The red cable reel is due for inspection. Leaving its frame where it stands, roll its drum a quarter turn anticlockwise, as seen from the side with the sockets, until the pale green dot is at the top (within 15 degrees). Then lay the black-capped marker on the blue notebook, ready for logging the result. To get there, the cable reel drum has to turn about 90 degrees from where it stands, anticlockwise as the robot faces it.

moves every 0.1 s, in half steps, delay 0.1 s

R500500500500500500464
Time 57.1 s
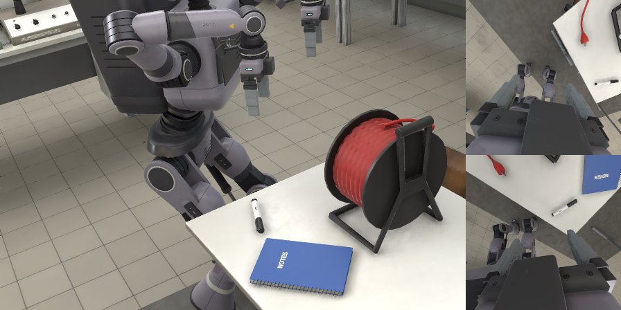C531 R496663581500600499472499404094e426602566 L540656650500600499472499404094e537613721

R490510489499502497500
R475526473497506496500
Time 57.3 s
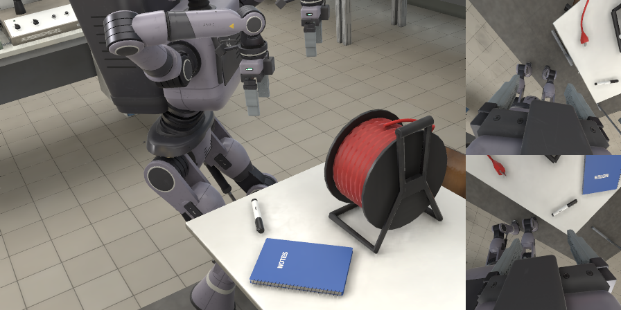C531 R495665580501600499471499404064e425603565 L541656650500600499472499404094e537613721

R463542456496510494500
R457554446495512491500
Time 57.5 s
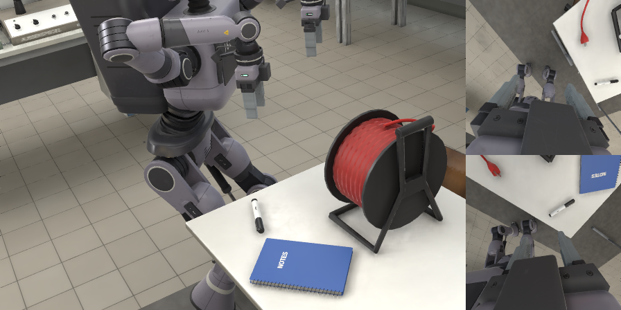C531 R492668576503600498468499405058e420608563 L541656650500600499472499404094e537613721

R458566445494514488500e432554494
R464574445493516488500e439528511
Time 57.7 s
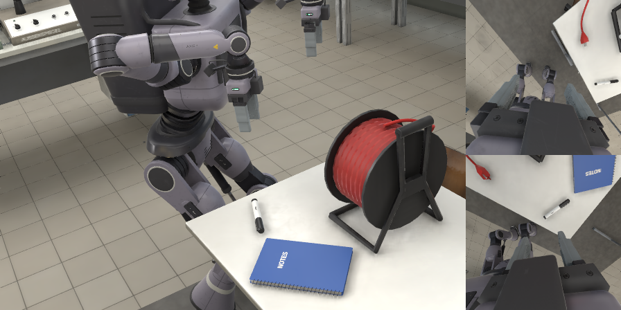C531 R487675570508600496463499407058e412615562 L540656650500600499472499404094e537614721

R477580449490520484500
R495586455489524481500
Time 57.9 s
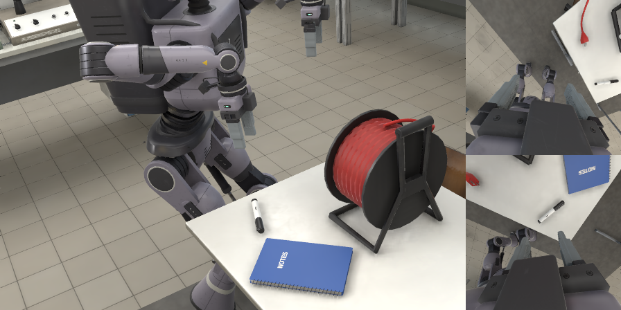C531 R485686563515598491454499411058e407616563 L540656650500600499472499404094e537613721

R521586470487526481500
R546580486488526479500
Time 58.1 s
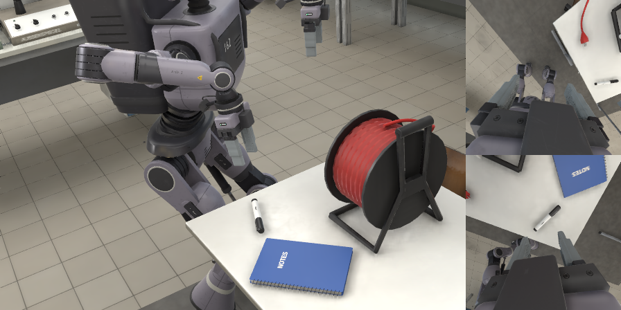C531 R487693560519597486448498415058e408617562 L540656650500600499472499404094e537613721

R567568503490524480500
R580558513491522482500
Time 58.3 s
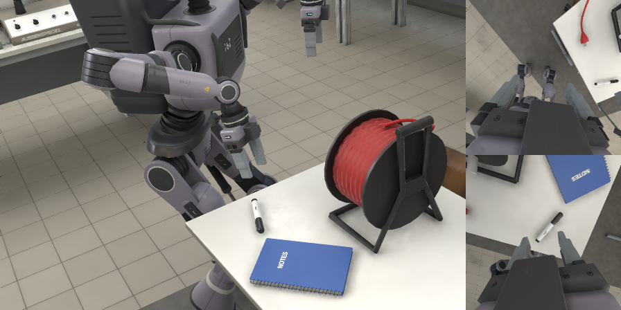C531 R496702561526594480439500421058e414623557 L540656650500600499472499404094e537613721

R580544518492518485500
R570532515494516488500
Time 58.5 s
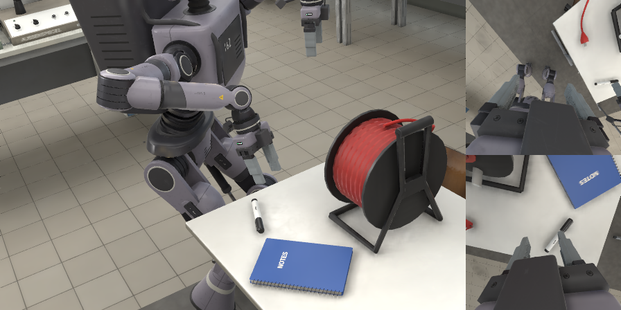C531 R504706563530592476434501424058e421639550 L541656650500600499472499404094e537613721

R560522513496514489500e547668489
R565522517494512488500e563648508
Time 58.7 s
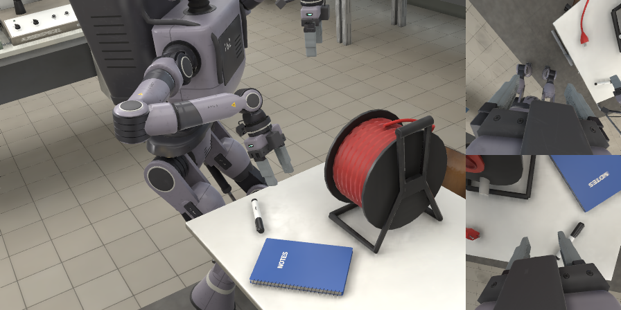C531 R509708564531591474432503427058e426658549 L540656650500600499472499404094e537613721

R580522522493514488500e587634521
R594522525494514488500e603614531
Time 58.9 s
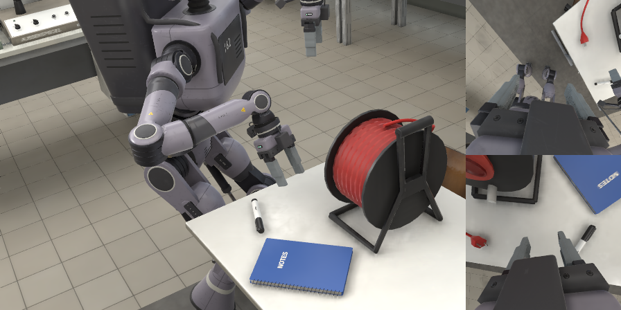C531 R517710566534589470428504431058e435672551 L540656650500600499472499404094e537613721

R599520525494514488500
R597516524492514489500
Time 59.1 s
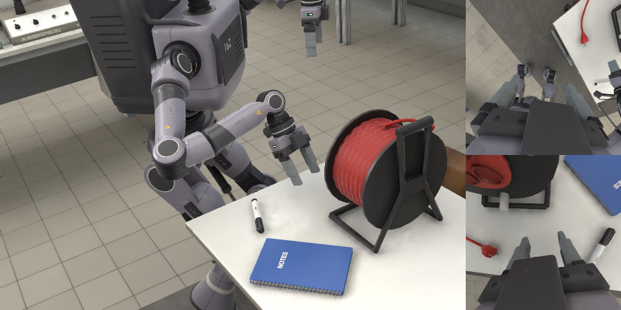C531 R528712568536587467424506435058e446682555 L541656650500600499472499404094e537614721

R593512524494512490500
R584510520496510489500
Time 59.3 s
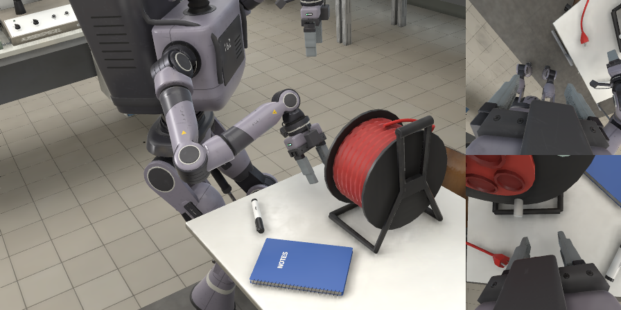C531 R538714571537585463421507439058e457688560 L541656650500600499472499404094e537614721

R571508514495508491500
R551506509496506494500
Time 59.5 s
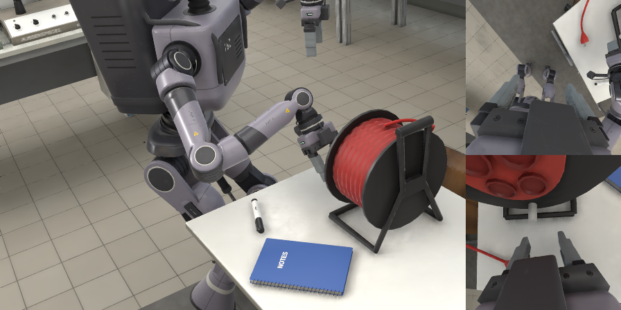C531 R546715573539583460420509441058e464690564 L541656650500600499472499404094e537614721

R525504503
R507502499
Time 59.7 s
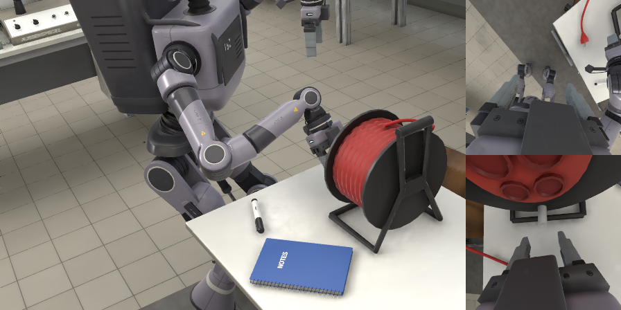C531 R549715573539582459419510442058e466691565 L541656650500600499472499404094e537614721

hold
hold
hold
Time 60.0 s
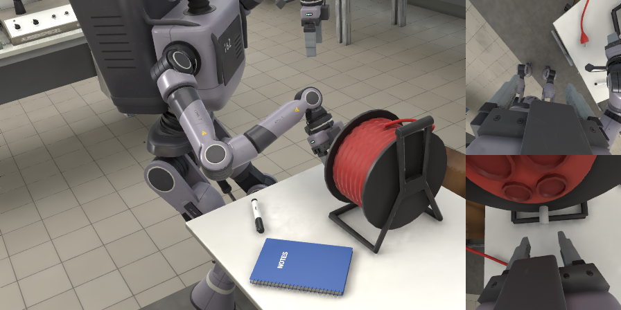C531 R550715573539582459419510442058e466691565 L541656650500600499472499404094e537614721

hold
R498500499
hold
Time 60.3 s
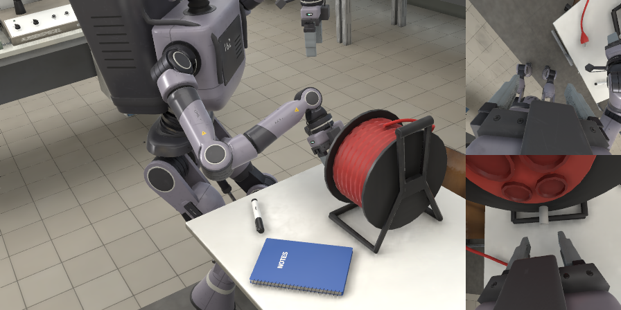C531 R549715573539582459419510442058e466691565 L541656650500600499472499404094e537614721

hold
hold
R508508479495508497488
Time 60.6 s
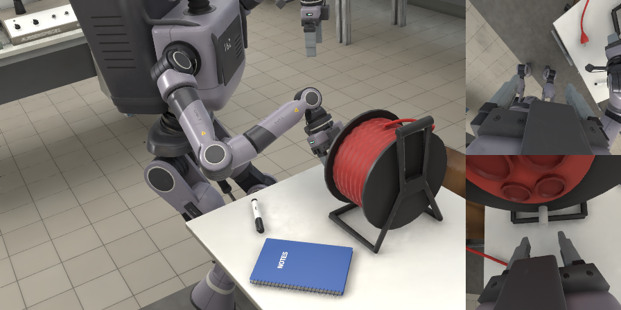C531 R549715573539582459419510442058e466691565 L540656650500600499472499404094e537614721

R517514459490516493500
R520518454488518492500
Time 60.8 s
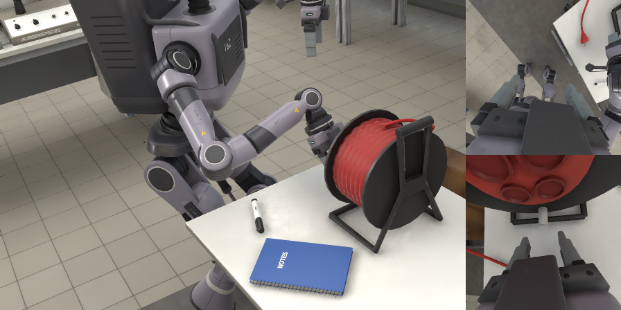C531 R550716570539581455417509445058e466691566 L540656650500600499472499404094e537614721

R519520456489516495500
R517518464
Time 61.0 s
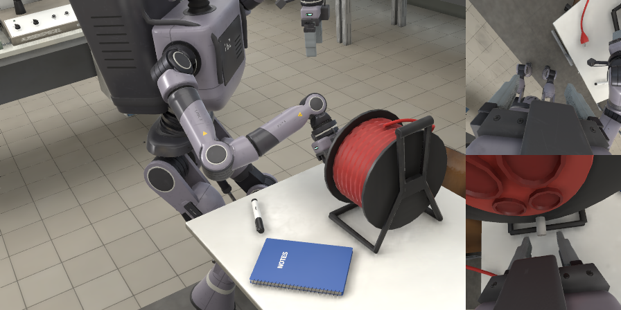C531 R553718565537578450414510451046e467692567 L540656650500600499472499404094e537614721

R514514476498502499500
R507506486
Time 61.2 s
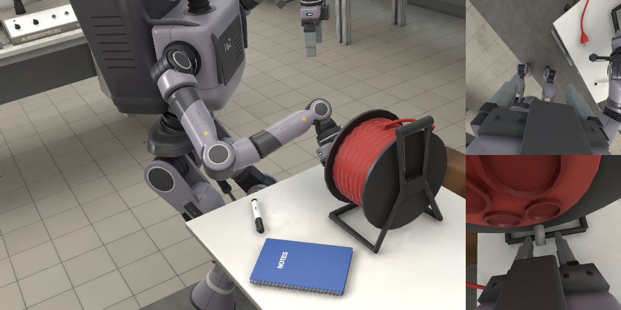C531 R554720561537577448413509452046e468692567 L541656650500600499472499404094e537614721

R502502496
hold
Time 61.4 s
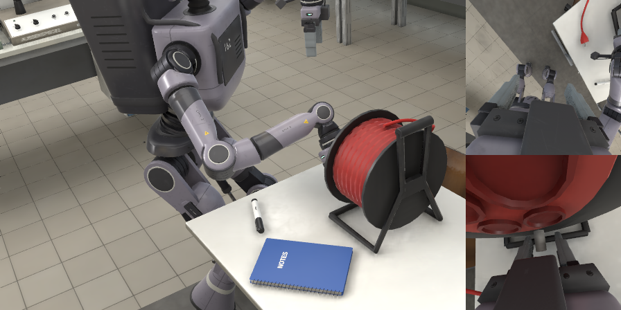C531 R555720560537577447413509452046e468692567 L541656650500600499472499404094e537614721

R500500500500500500471
R500500500
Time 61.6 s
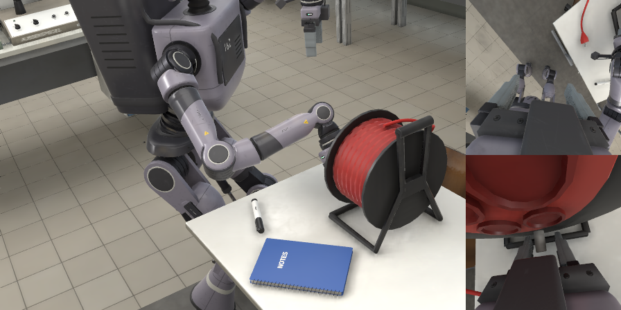C531 R555721560537577447413509452046e468692567 L541656650500600499472499404094e537614721

hold
hold
